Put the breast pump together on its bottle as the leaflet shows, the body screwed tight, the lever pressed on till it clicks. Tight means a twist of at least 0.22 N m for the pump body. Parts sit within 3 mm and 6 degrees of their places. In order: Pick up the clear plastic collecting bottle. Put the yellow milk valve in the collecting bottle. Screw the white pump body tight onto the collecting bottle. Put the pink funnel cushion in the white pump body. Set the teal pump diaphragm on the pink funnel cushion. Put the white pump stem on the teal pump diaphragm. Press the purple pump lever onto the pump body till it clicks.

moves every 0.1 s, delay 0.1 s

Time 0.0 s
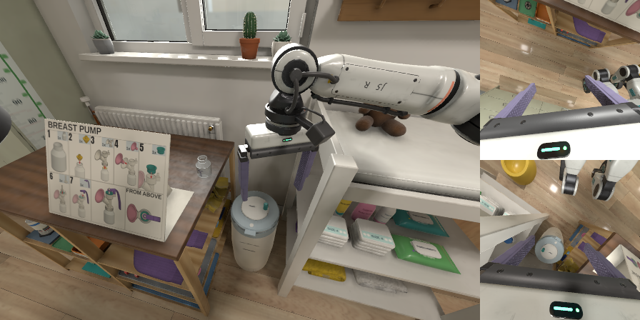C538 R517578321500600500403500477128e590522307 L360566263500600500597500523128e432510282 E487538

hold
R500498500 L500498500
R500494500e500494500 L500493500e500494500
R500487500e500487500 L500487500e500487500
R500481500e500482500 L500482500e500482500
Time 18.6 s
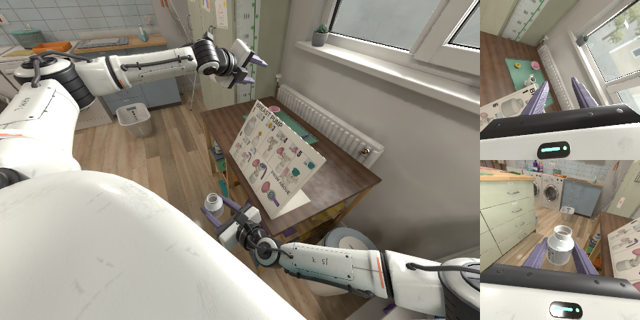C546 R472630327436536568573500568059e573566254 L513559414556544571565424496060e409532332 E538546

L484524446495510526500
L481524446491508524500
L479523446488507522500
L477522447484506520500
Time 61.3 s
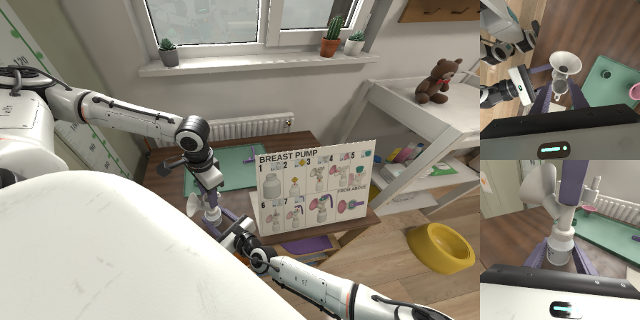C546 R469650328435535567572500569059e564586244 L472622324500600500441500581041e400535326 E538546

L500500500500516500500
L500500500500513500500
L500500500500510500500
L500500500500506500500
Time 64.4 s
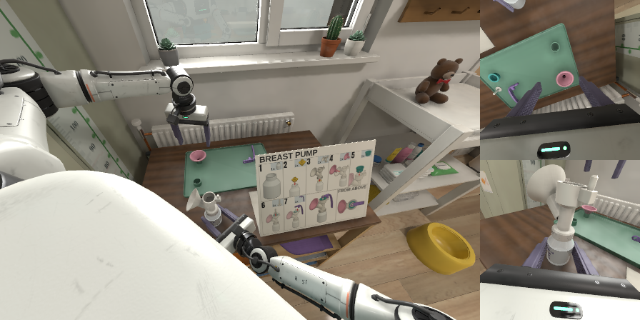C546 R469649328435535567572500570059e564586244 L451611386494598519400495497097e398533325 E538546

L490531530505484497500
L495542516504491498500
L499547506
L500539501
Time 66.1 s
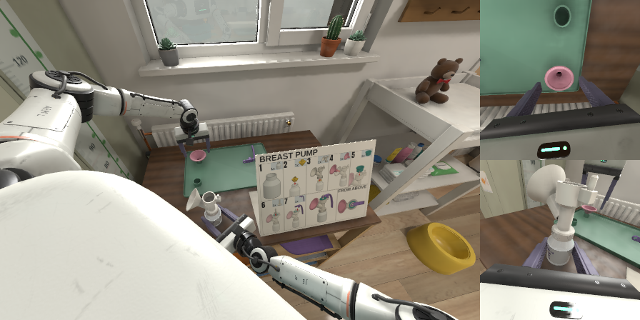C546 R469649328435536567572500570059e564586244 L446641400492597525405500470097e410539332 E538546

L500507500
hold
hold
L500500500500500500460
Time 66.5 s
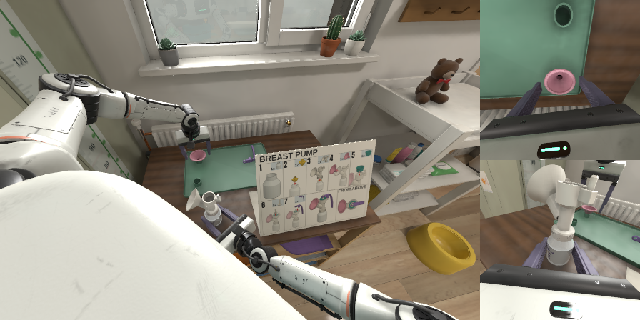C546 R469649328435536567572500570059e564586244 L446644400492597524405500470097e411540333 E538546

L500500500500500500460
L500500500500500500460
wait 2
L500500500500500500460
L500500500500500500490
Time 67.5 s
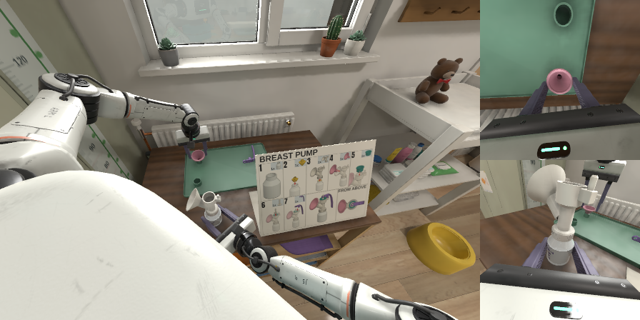C546 R469649328435536567572500570059e564586244 L446644400492597525405500470065e411540333 E538546

L500501500500500500490
L500501500500500500490
L500501500500500500490
L500501500500500500490
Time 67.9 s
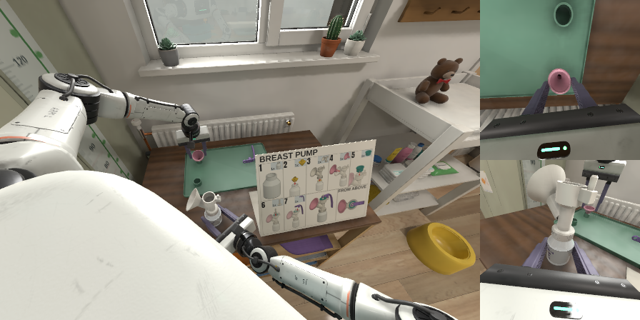C546 R469649328435536567572500570059e564586244 L446644400492597525405500470057e411540333 E538546

L500501500500500500490
L500501500500500500490
L500501500500500500490
L500501500500500500490
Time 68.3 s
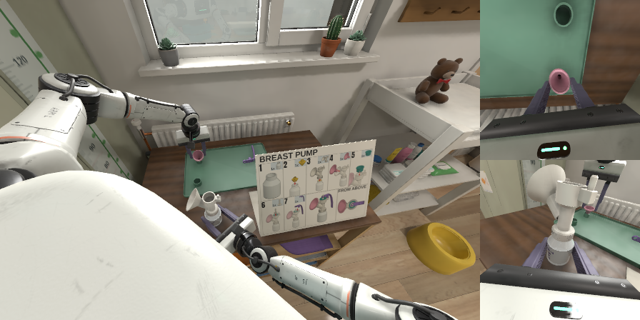C546 R469649328435536567572500570059e564586244 L446644400492597525405500470051e411540333 E538546

L500501500500500500490
L500500500500500500490
L500500500500500500490
L500500500500500500490
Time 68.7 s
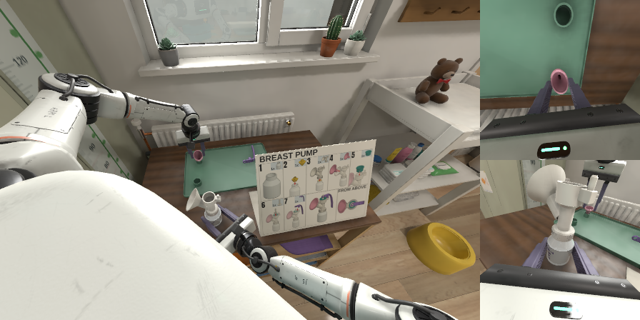C546 R469649328435536567572500570059e564586244 L446644400492596525405500470042e411540333 E538546

L500496501500500500490
L500491500500500500490
L500482500500500499490
L500475497499499498490
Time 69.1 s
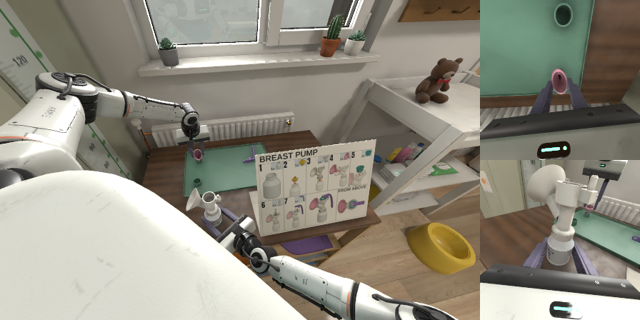C546 R469649328435536567572500570059e564586244 L446641400492596525405500470037e409539332 E538546

L500473490498493495490
L501475481497487491500
L501477469495479486500
L502479459492473481500
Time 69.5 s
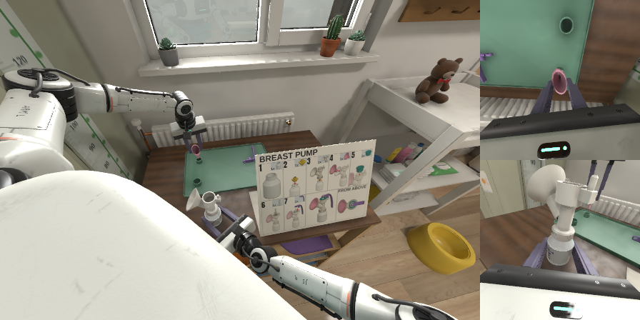C546 R469649328435535567572500570059e564586244 L446630393499598522411509456035e398536325 E538546

L502480454489470480500
L502480452487469480500
L502479452485469481500
L502479452482469482500
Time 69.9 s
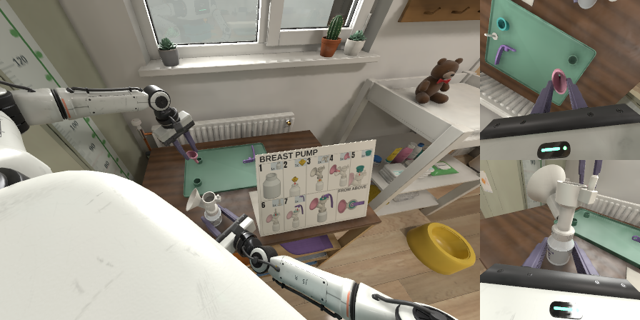C546 R469649328435536567572500570059e564586244 L447620373521597511445521419035e383537308 E538546

L503479452480470483500e478508462
L503479452479470484500e481510461
L502478452477471486500e483509460
L501478451475472487500
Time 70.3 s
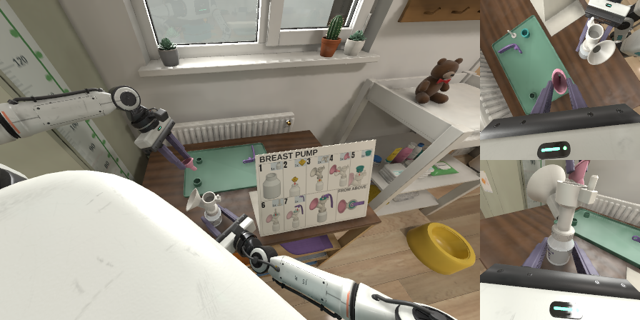C546 R469649328435536567572500570059e564586244 L448612355540591500486506401035e376541295 E538546

L501478451473473487500
L502479453472475488500
L502489460475480491500
L501502469479485493500e497503477
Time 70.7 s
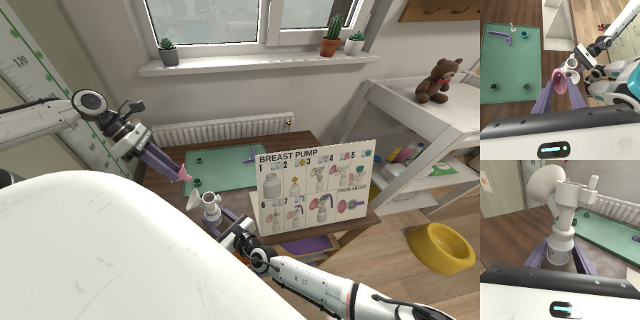C546 R469649328435536567572500570059e564586244 L448602333560579488525467409035e370542277 E538546

L500520482487491496500
L499533493494496498500
L499530498498499500500
L500520500
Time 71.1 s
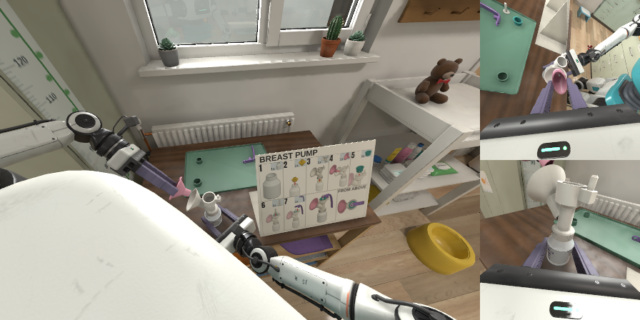C546 R469649328435536567572500570059e564586244 L449609324568571481535447423035e370544272 E538546

L500510500
hold
hold
hold
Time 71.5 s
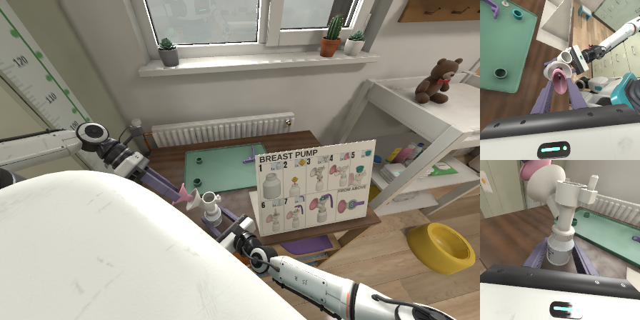C546 R469649328435536567572500570059e564586244 L449615324567572481535447423035e370544273 E538546

hold
L502502500500499500500
L505504499501499500500
L507505499501499500500
L508505500
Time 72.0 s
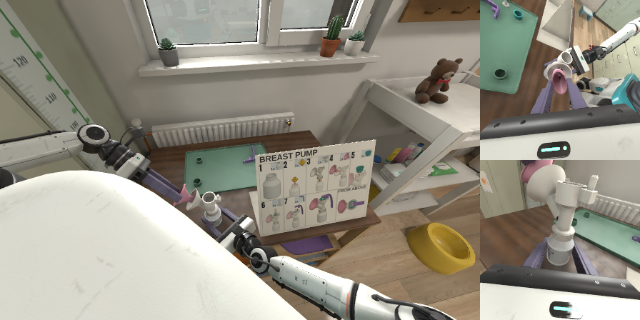C546 R469649328435536567572500570059e564586244 L450616324567572483536448423035e370544273 E538546

L508506500
L508506500
L508506500
L508505500
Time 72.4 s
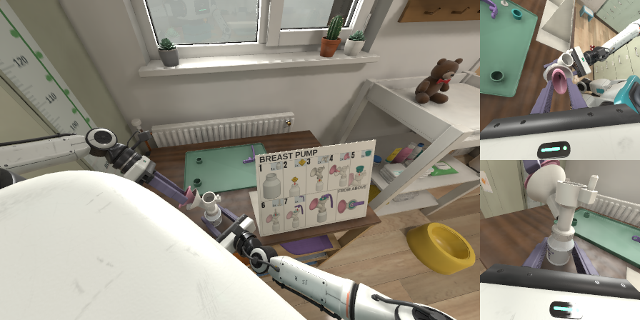C546 R469649328435536567572500570059e564586244 L454619324567572483536448423035e370544275 E538546

L508505500e501504504
L508505500
L505504500
L503502500
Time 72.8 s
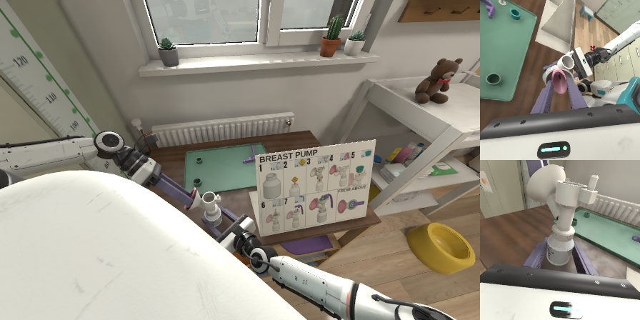C546 R469649328435536567572500570059e564586244 L457621323567572483536448423035e371545278 E538546

hold
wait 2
L500501500500500500510
L500501500500500500507
hold
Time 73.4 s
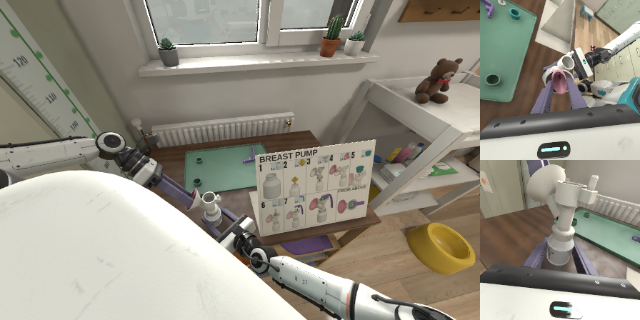C546 R469649328435536567572500570059e564586244 L458621323567572483536448423035e371545279 E538546

hold
L500499500
L500499500500500500497
hold
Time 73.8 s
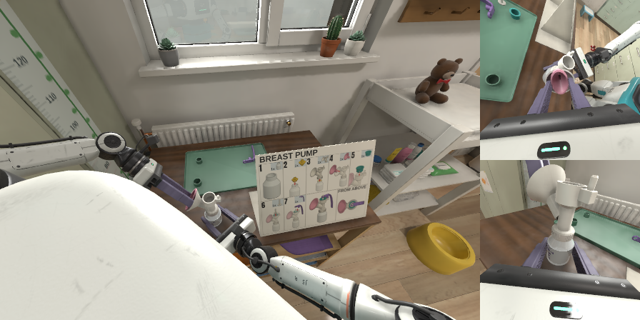C546 R469649327435535567572500570059e564586244 L458621324567572483536448423043e371545279 E538546

L500500500500500499496
L500500500500500499490
hold
hold
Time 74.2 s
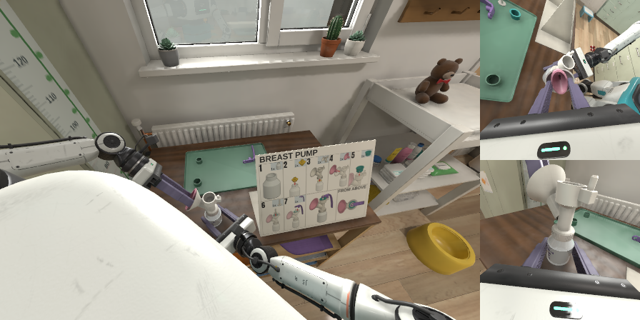C546 R469649328435536567572500570059e564586244 L457621324568572483536448423039e371545278 E538546

L500500500500500500503
hold
hold
hold
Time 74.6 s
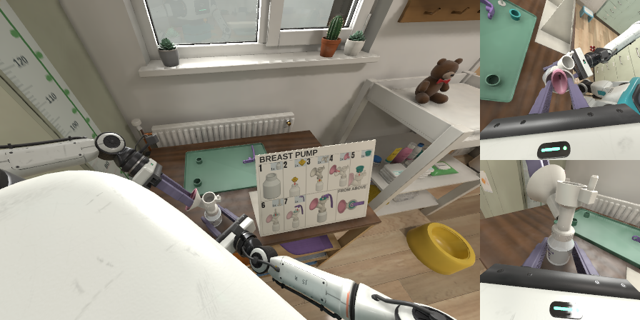C546 R469649327435535567572500570059e564586244 L457621324568572483536448423041e371545278 E538546

hold
hold
L498499500500500500507
L496497500500500500517
L492491500
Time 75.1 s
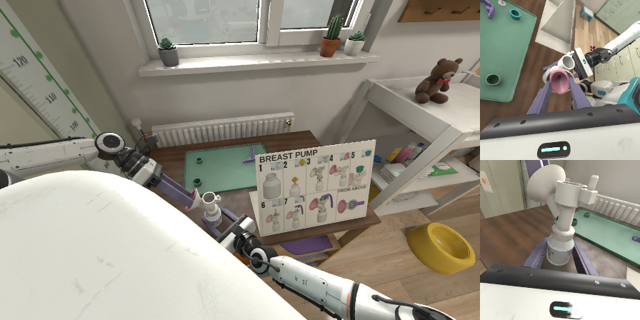C546 R469649327435535567572500570059e564586244 L457621323568572483536448423046e371545278 E538546

L489487500
L487483501
L487480501
L490479501
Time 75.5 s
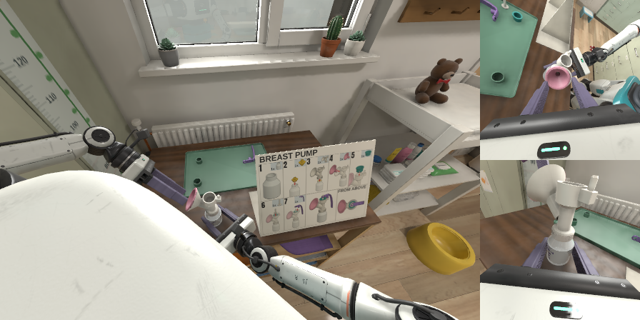C546 R469649328435536567572500570059e564586244 L453615324568572483536448423060e370544273 E538546

L494482501
L501486503502502501500
L508489507505505502500
L519495515510510503500e503501524
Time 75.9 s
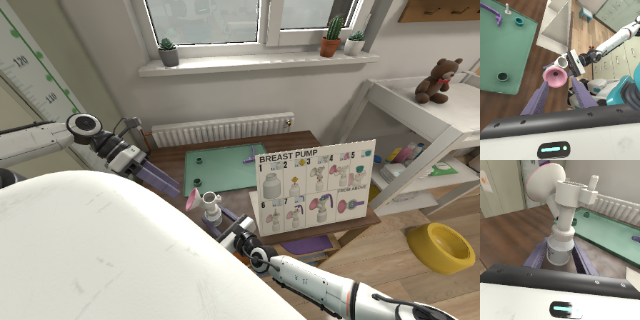C546 R469649328435536567572500570059e564586244 L451607325566573484535451420060e370543272 E538546

L529501524517516505500e508501541
L537506532521521508500e513497555
L543508536523524509500
L545508537523527510500
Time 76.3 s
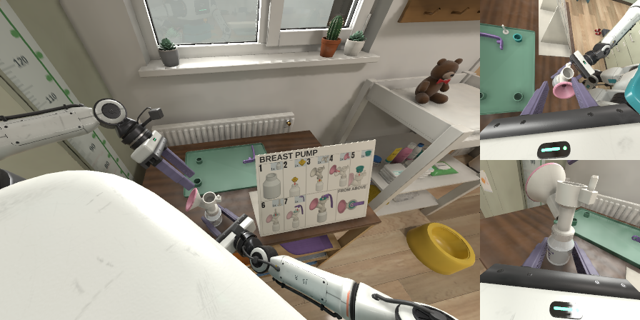C546 R469649328435536567572500570059e565586244 L462607334557581487519472406060e373542288 E538546

L544509537522528511500
L544508538521529511500
L544508538519529512500
L544509538517530513500e564485550
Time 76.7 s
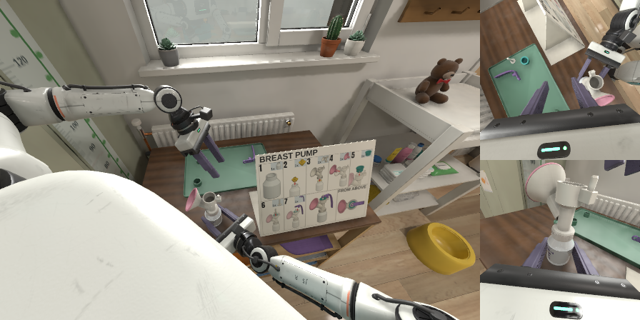C546 R469649328435536567572500570059e565586244 L484611353536593496471507404060e398534324 E538546

L544508538516531514500
L544507539514531515500
L543508538512531515500
L542509537510531515500e577498515
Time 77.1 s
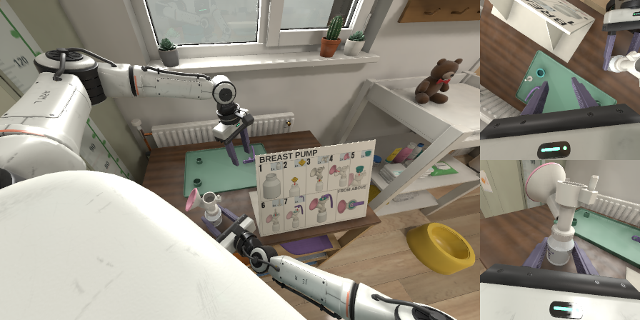C546 R469650328435536567572500570059e564586244 L502614367517598503433514427060e422531338 E538546

L538513534508529515500e577504507
L530523527506522512500e564511500
L520535519504515508500
L510544512503508504500
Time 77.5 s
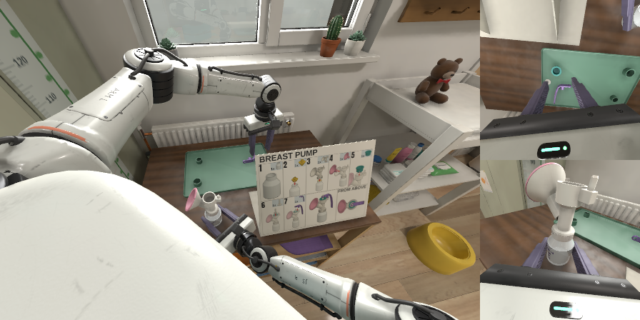C546 R469649328435536567572500570059e564586244 L519621381499599511407503463060e455533341 E538546

L503549505502503501500
L499540502
L498526501
L498512501500500500500
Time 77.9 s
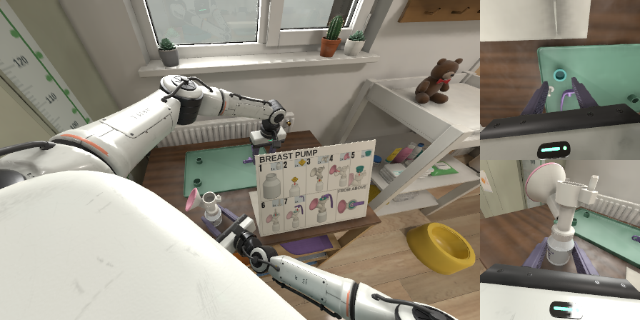C546 R469649328435536567572500570059e564586244 L522639384496599513404500471060e465544339 E538546

hold
hold
hold
hold
L500504500
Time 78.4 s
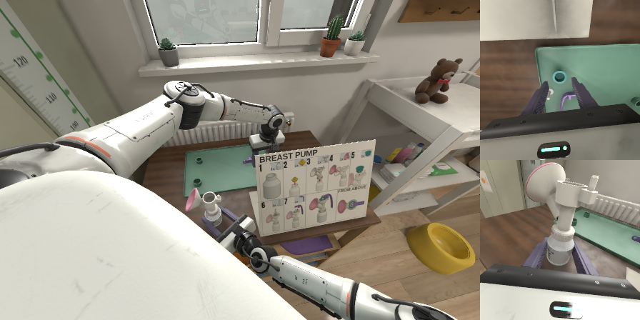C546 R469650328435536567572500570059e564586244 L521642384496599513404500471060e465546339 E538546

L500509500
L500515500
L500518501
L499516500
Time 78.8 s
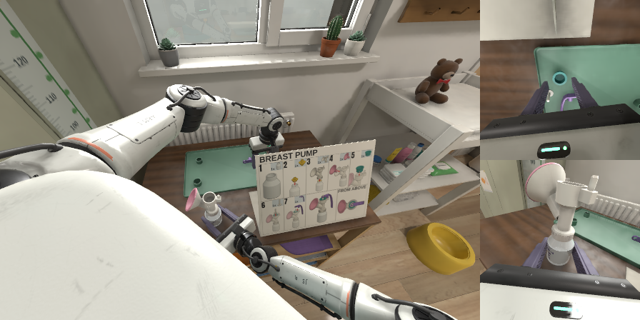C546 R469650328435536567572500570059e564586244 L522646384496599513404500471060e466549338 E538546

L500511500
hold
hold
L500500500500500500478
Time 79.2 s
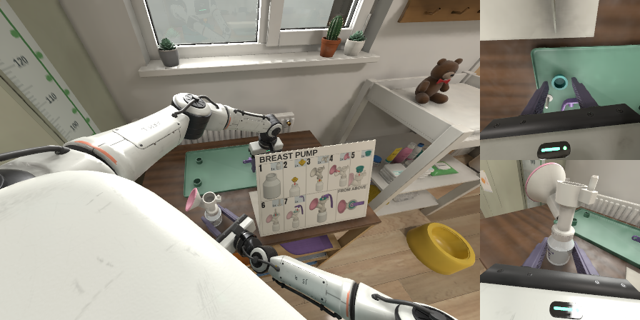C546 R469650328435536567572500570059e564586244 L521651384496599513404500471060e468552337 E538546

hold
hold
hold
hold
hold
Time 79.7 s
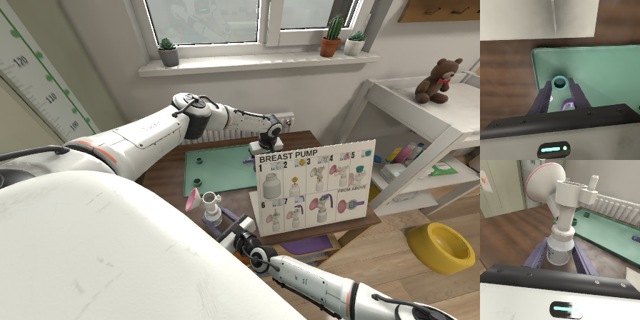C546 R469650328435536567572500570059e564586244 L521651384496599513404500471041e468552337 E538546

hold
L499500501500499500495
hold
L500500500
hold
L500499500
L500492500e498491502
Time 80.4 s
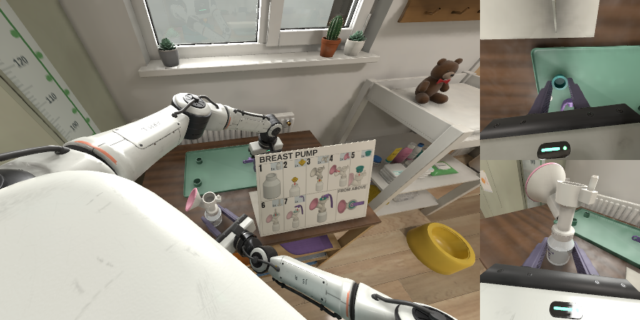C546 R469650328435536567572500570059e564586244 L521651384496599513405500470041e468552337 E538546

L500482500
L500466500
L500452500
L499444500e487467506
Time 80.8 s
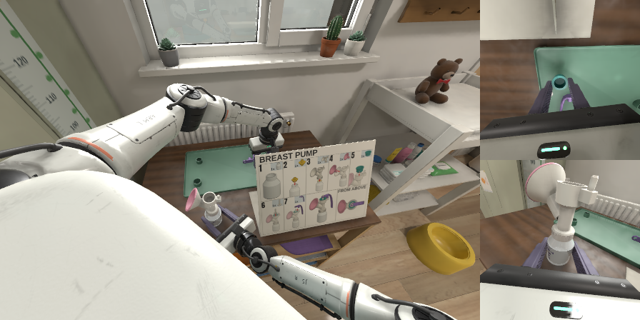C546 R469650328435536567572500570059e564586244 L521639384496599514405500470041e463542340 E538546

L498444498500499500500e488467504
L494450493499495500500e485473503
L488458486498489500500e479476501
L481468477498482499500e473478501
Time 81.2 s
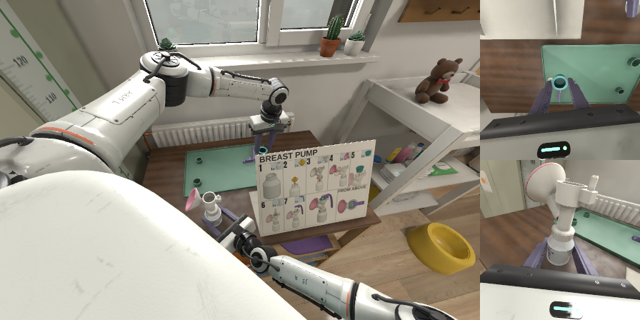C546 R469649328435536567572500570059e564586244 L519616382496599513407501465041e455529341 E538546

L474478469498476499500
L467488461498470499500
L463495455497466500500
L461498453497464500500e462496495
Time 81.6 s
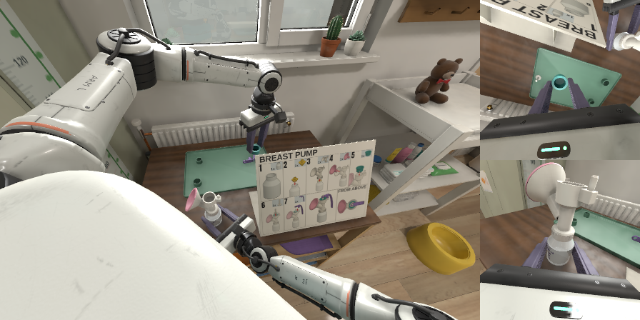C546 R469649328435536567572500570059e564586244 L507607367494599510428503431041e438524340 E538546

L460498453497463500500e463497493
L460498452497463501500e463499491
L461498452498463502500e463500489
L460499452498463503500
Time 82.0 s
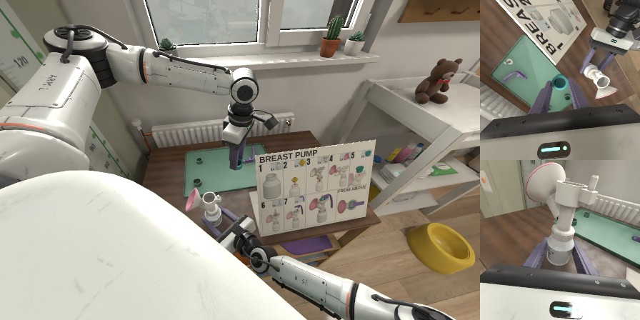C546 R469650328435536567572500570059e565586244 L490606346491600503475501403041e421523336 E538546

L462499453498464503500
L467501460499470503500
L475504469499477502500
L485508482499486502500
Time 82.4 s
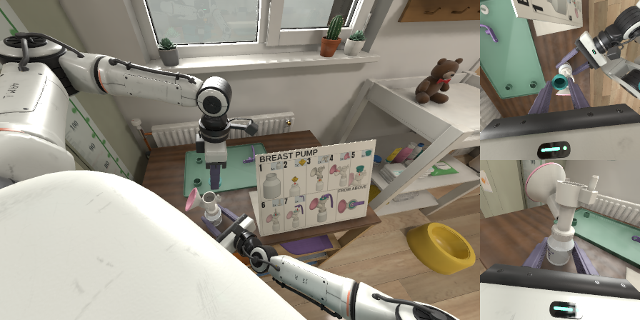C546 R469649328435536567572500570059e565586244 L476605329488599498520501402041e410526332 E538546

L493511492499494501500
L498509498
L500506500
hold
